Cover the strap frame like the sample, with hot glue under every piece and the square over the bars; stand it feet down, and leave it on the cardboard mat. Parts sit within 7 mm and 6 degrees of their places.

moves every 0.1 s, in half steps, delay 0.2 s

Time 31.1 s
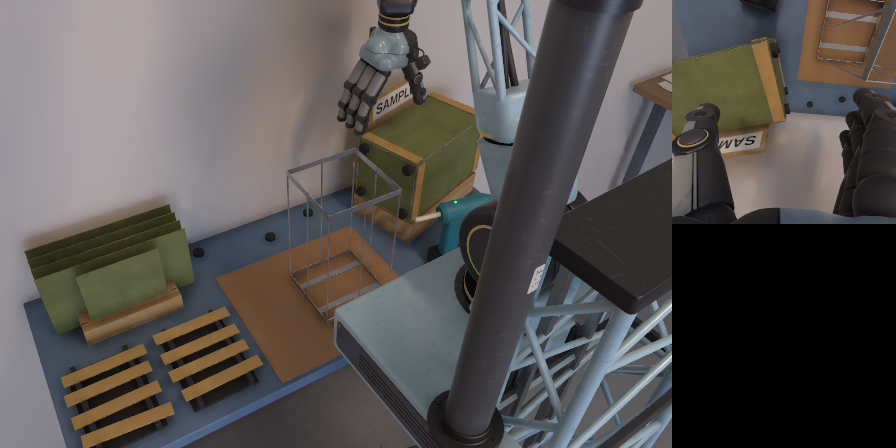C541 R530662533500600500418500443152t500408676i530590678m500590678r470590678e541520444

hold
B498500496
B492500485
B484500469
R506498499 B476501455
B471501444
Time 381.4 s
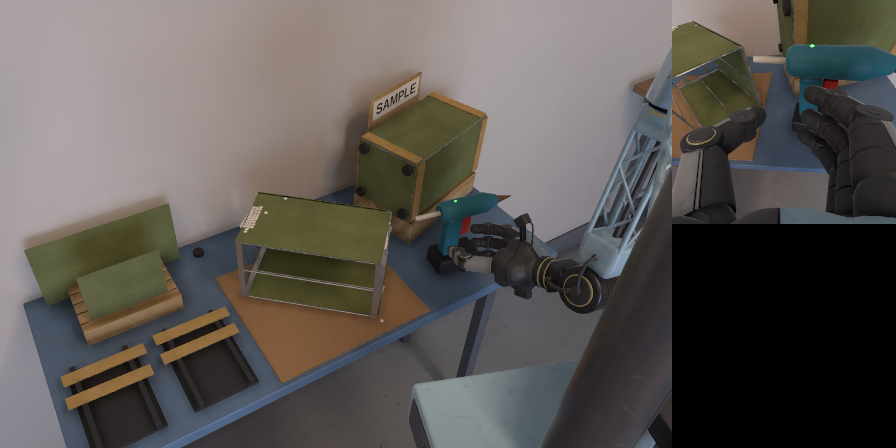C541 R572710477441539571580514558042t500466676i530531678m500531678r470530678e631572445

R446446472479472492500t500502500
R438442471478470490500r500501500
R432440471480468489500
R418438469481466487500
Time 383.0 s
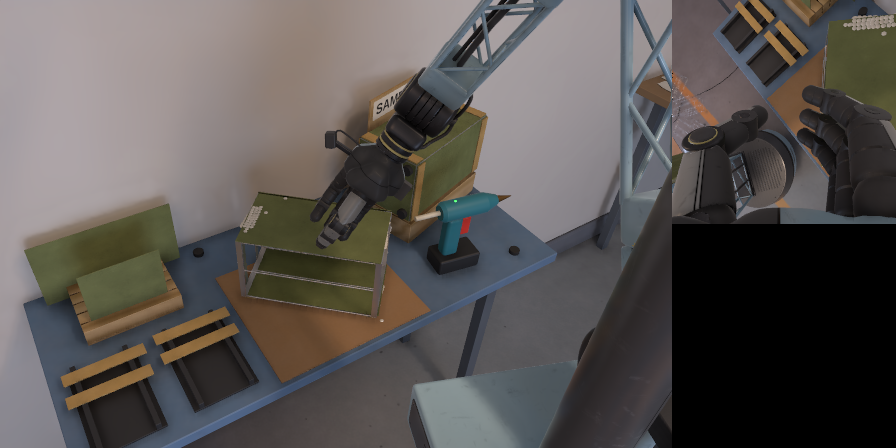C541 R498675449449584485514525596039t500468676i530530678m500530678r470530678e579524402

R379528471503470477500e423548548
R379538469503470477500e415558554
R379546465505470476500e407570555
R386550466505474478500e401572543
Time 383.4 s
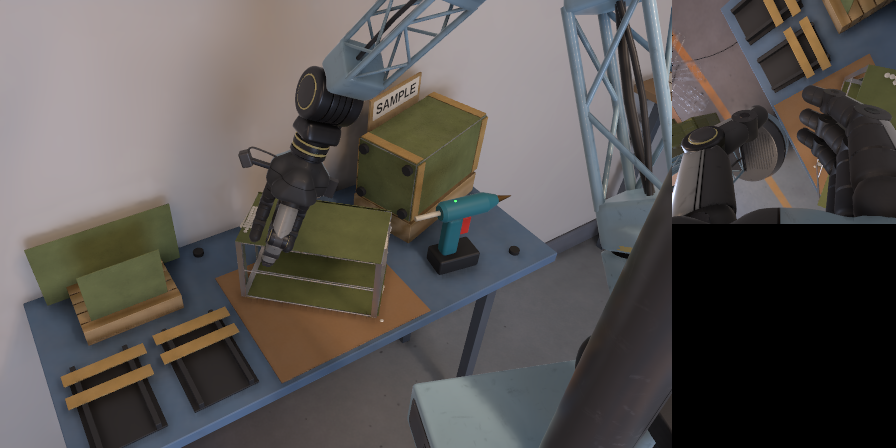C541 R470681441471593476494523597039t500468676i530530678m500530678r470530678e560536414

R400550468507478481500e396564518
R410548471506480484500e394558499
R411552468507480486500
R405562464509480485500
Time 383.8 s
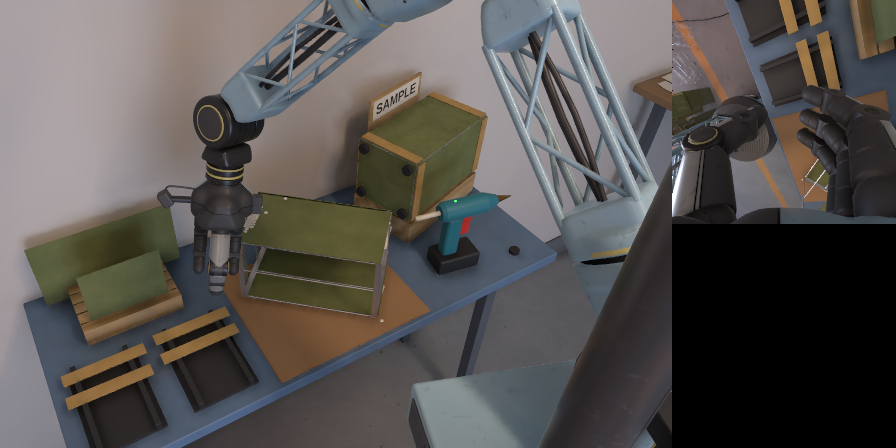C541 R450690434488596476481522596039t500468676i530530678m500530678r470530678e544547420

R398568458509480485500
R393574452511480486500
R391582448513478490500
R397582446515478493500
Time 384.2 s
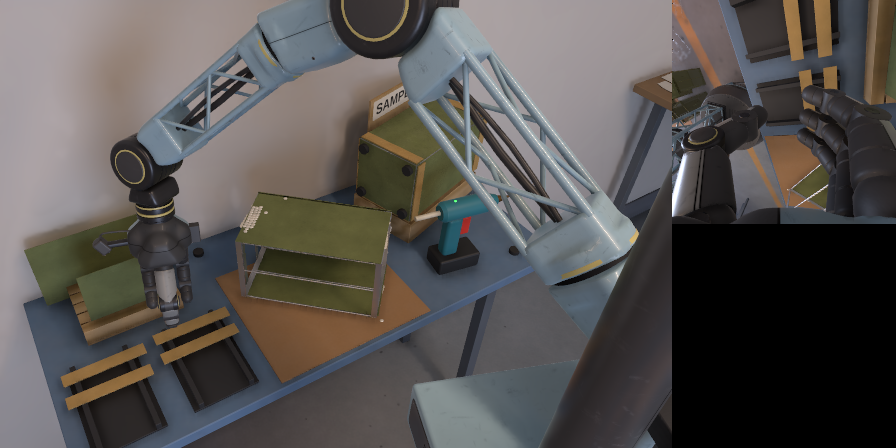C541 R429704426503598480470520593039t500468676i530530678m500530678r470530678e518563417

R406576448515480500500
R427564456518482510500
R447554465520482520500
R470534478515486519500
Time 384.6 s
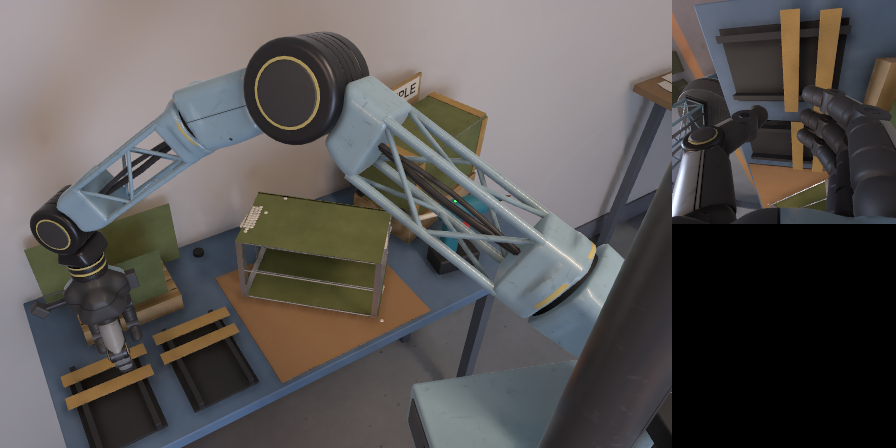C541 R408721415510599490456513589039t500468676i530530678m500530678r470530678e495583406

R489512490508492512500
Re506492504
R503498503
hold
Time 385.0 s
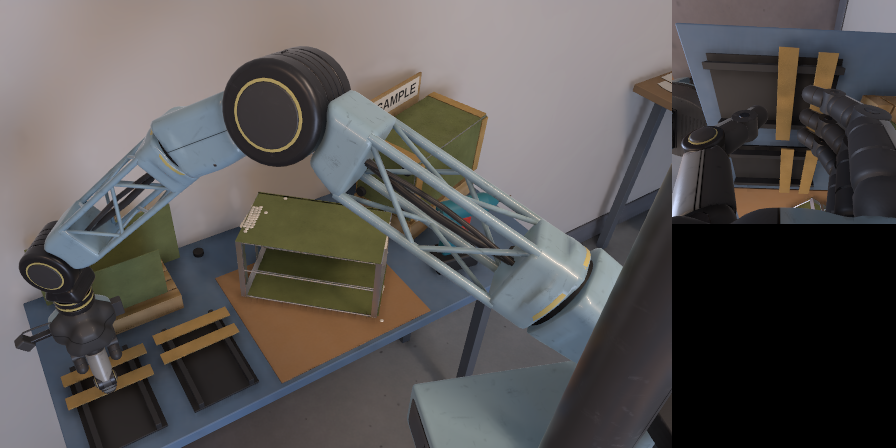C541 R402728411501600500448501585039t500468676i530530678m500530678r470530678e490585398

Rt500501500i500499500
R500514500t500502500m500499500
R500538500500502500500t500505499i500497500m500498500r500498500
R499550498t500502500i500499500
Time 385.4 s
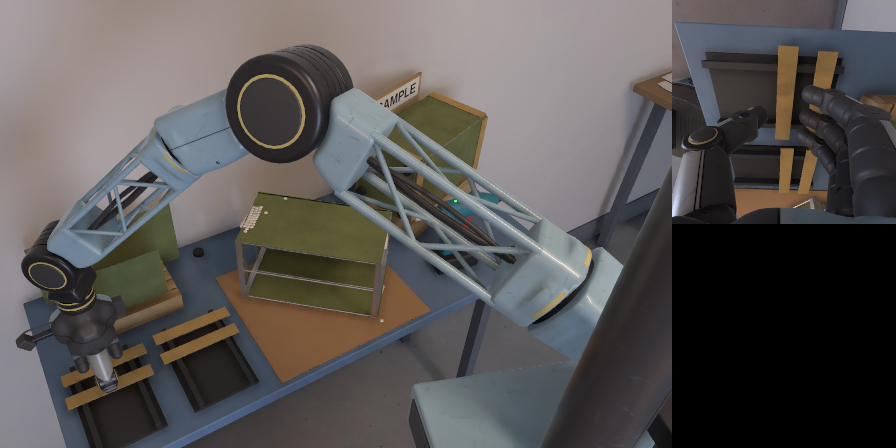C541 R402728411500600500448500585038t500469676i530529678m500530678r470530678e490585399

R499538498t500502500i500498500
R503524501t500499500i500500499
R501516502t500500501i500499500
R500512500t500503500i500496500m500496500r500497500
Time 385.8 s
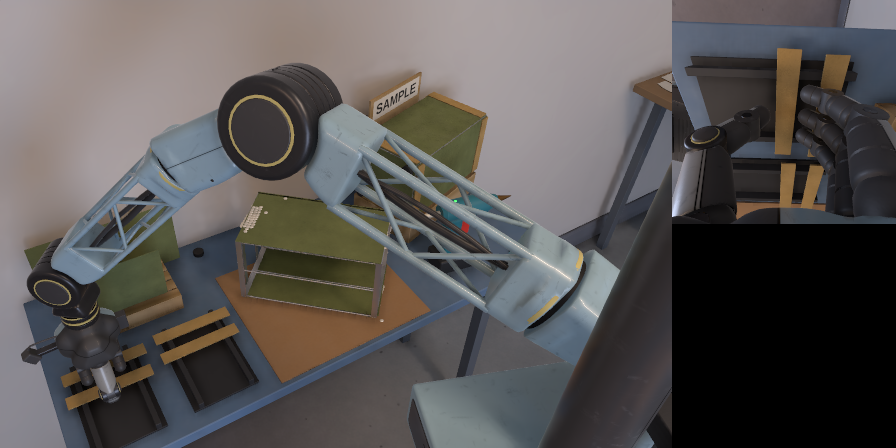C541 R402737411501600500449501586034t500471676i530527678m500528678r470528678e488591399

R500506500t500505500m500495500r500495500
Rt500506500i500495500m500495500
Rt500505500i500495500m500495500r500495500
Rt500505500i500495500m500495500r500495500
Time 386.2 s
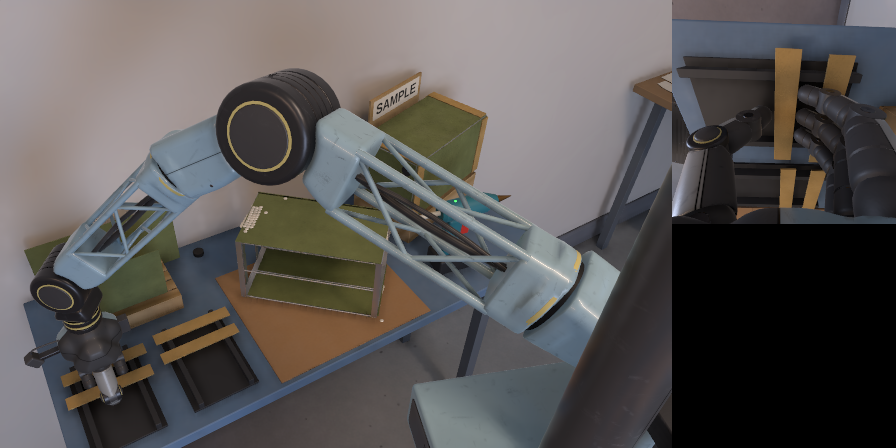C541 R402739411500600500449500586026t500474676i530523678m500524678r470524678e487592400

R502500499t500500499i500499500m500499500r500499500
Rt500504498i500499499m500499499
Rt500507498i500498499m500498499r500498499
R500500500t500509497i500496499m500497499r500497499
Ri500496499m500496499
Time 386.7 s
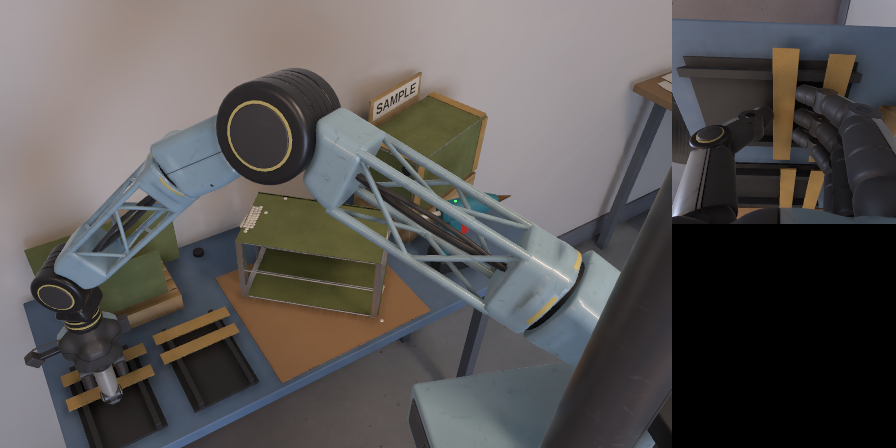C541 R402739411500600500449500586024t500475676i530522678m500522678r470522678e487592400

Rr500496499
R500486500
R500466500
R506446508512498497500
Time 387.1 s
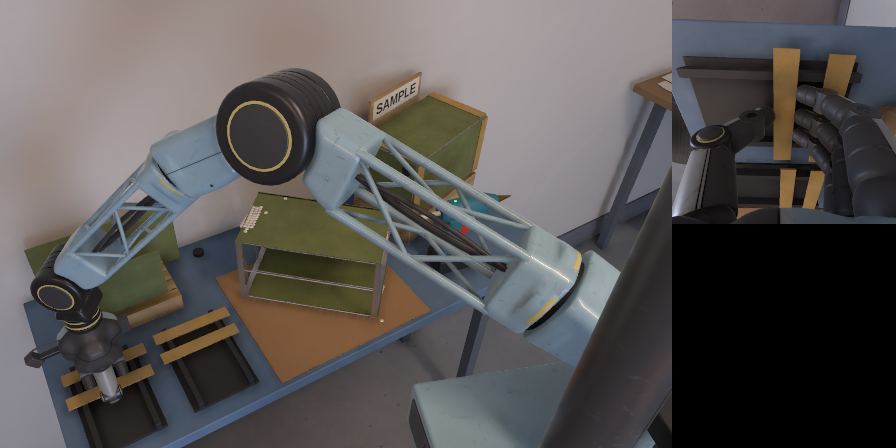C541 R402739411500600500449500586022t500477676i530522678m500522678r470522678e487592399

R517434523528496494500
R532428542536490488500
R551426569534484483500
R566422593527478477500
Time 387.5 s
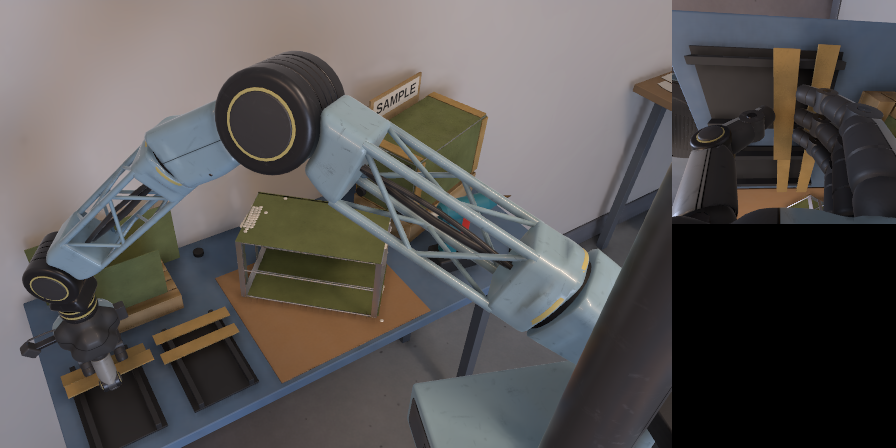C541 R403729414502600509448493585022t500477676i530522678m500522678r470522678e488584393

R579418607518470472500e534452513
R586412613510464469500e548452538
R591410615500460467500
R594412611490458467500
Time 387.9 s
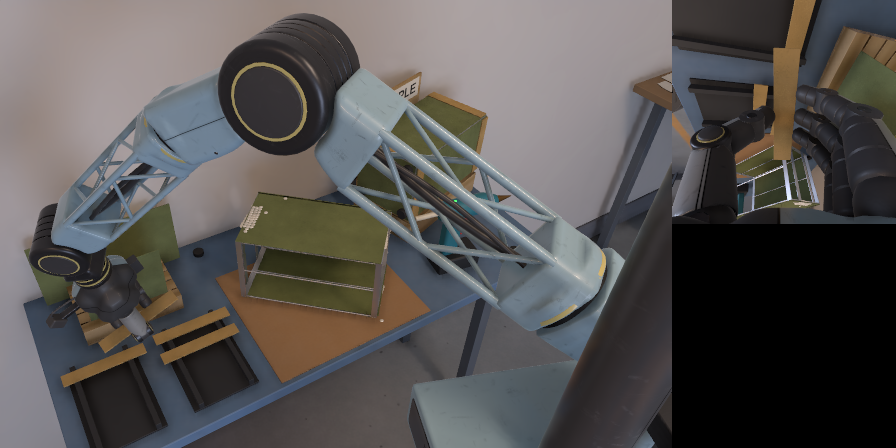C541 R416712432513595529433487573022t500477676i530522678m500522678r470522678e493571389

R600422609481458471500
R599440607474460477500
R594460602471466485500
R588478598472472491500
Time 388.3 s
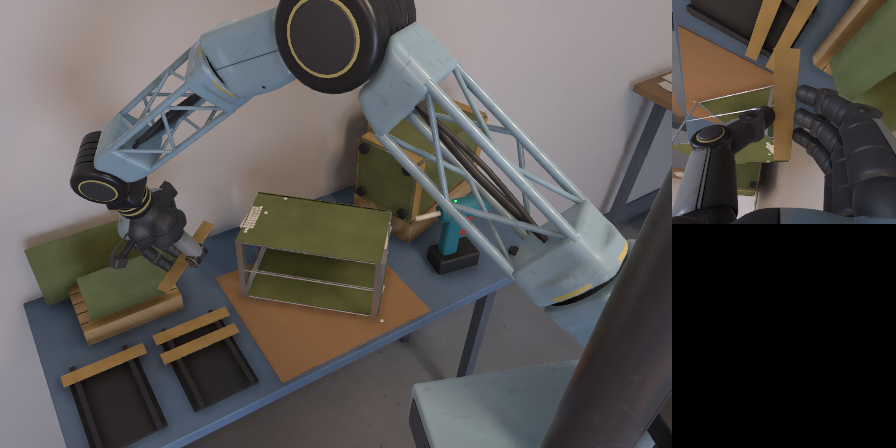C541 R437694456524592530413507548022t500477676i530522678m500522678r470522678e507561401

R587494595471478500500e558500560
R581510591470484507500e543506546
R563520577470492516500e550514557
R546528558472498521500
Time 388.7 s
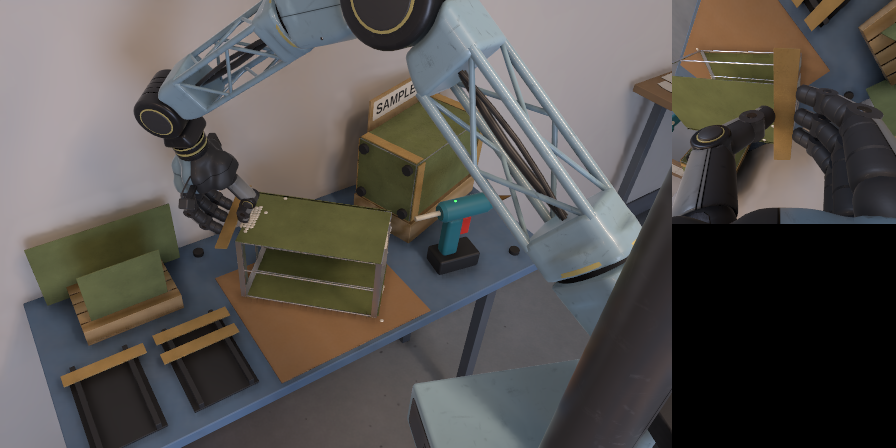C541 R458689479524596513405520522022t500477676i530522678m500522678r470522678e525560419

R526518534483500516500
hold
hold
R499500498
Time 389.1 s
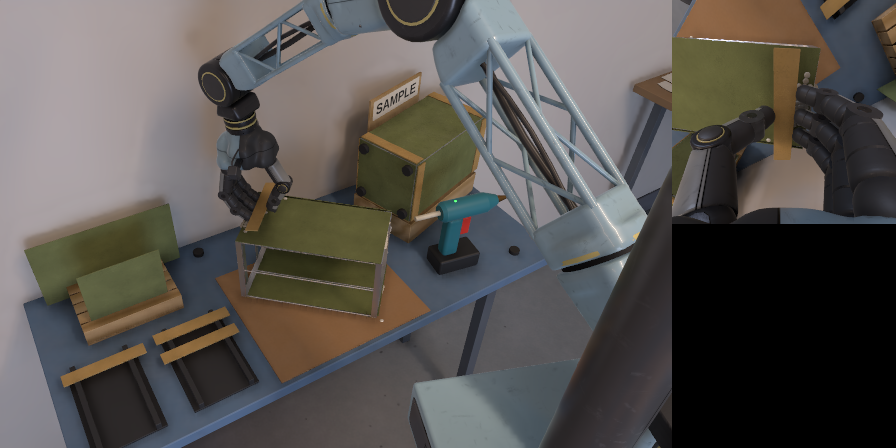C541 R466693490512599497402512517022t500477676i530522678m500522678r470522678e533563429

hold
hold
R482518504500502500500
R470532511500504500500
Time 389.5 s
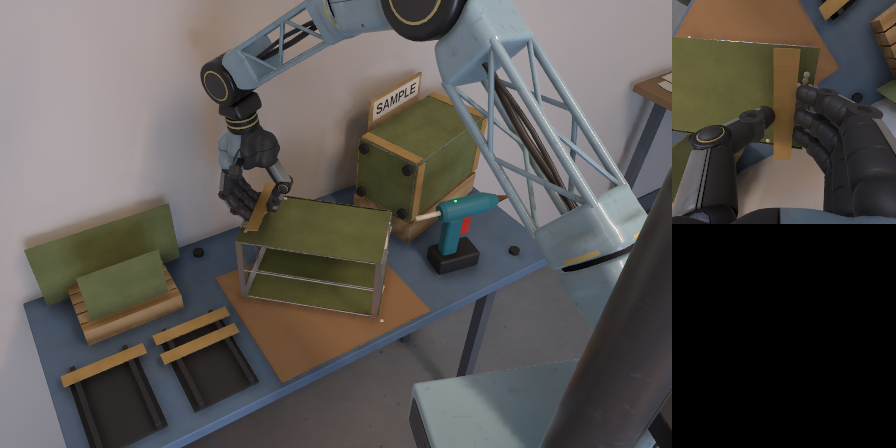C541 R466693490512599498402512518022t500477676i530522678m500522678r470522678e533563429

R476532511
R493516503t500505499m500497499
Rt500502500i500499500m500499500r500499500
Rt500499500i500501500m500501500r500501500
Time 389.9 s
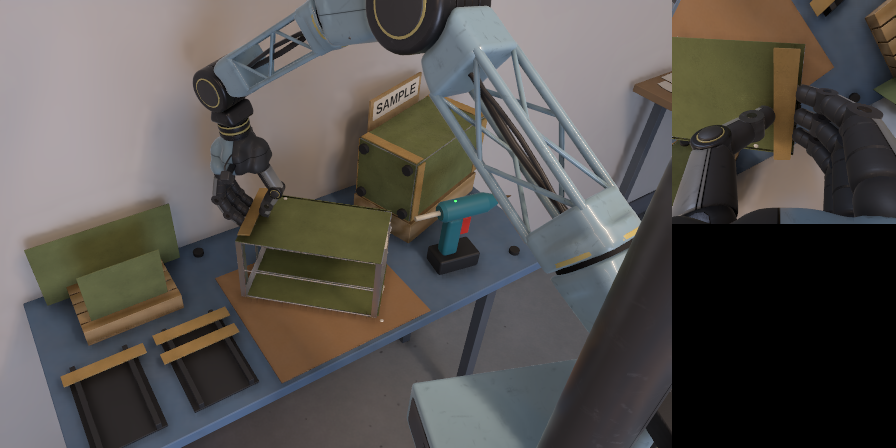C541 R462699491513599497403513519022t500477676i530522678m500522678r470522678e529569431

hold
Ri500501500m500501500r500501500
Rt500499500i500501500m500501500r500501500
Rt500497500i500504500m500503500r500503500
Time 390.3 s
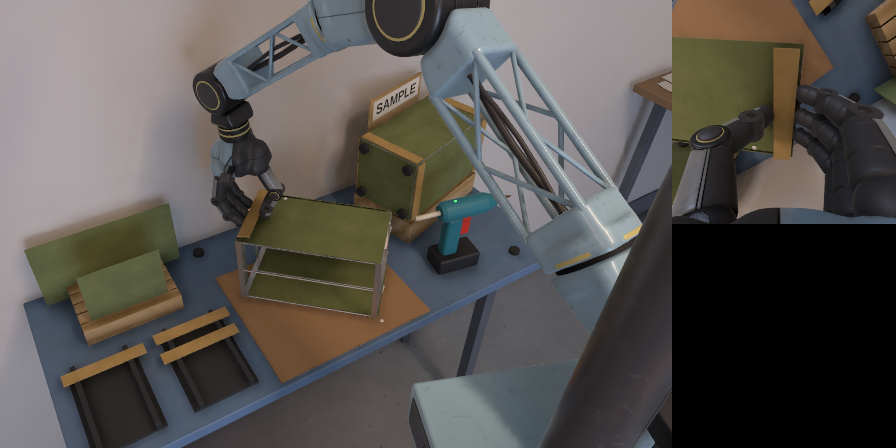C541 R462699491512599497403512519025t500475676i530523678m500523678r470523678e530569431

Rt500494500i500506500m500505500r500505500
hold
Ri500503500
hold
